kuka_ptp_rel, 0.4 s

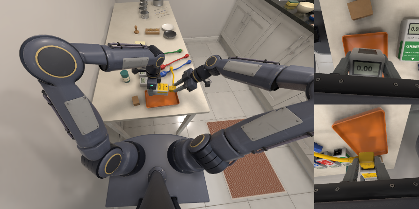R joints 46 20 51 113 5 48 -85, 414 -128 128, 9 63 -77, -99 12 -2, 33. L joints -25 36 14 94 -30 71 -42, 419 16 110, -1 10 -99, 100 -8 -2, 60. Torso joints 443. Camera 38 -4 618, 48 -2 -88, -4 -100 0

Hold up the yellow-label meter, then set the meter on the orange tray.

R: PTP_REL {A1 -5.23, A2 1.36, A3 -1.04, A4 0.05, A5 -1.85, A6 -2.67, A7 4.40}
R: GRIP(0.0)
L: GRIP(49.8)
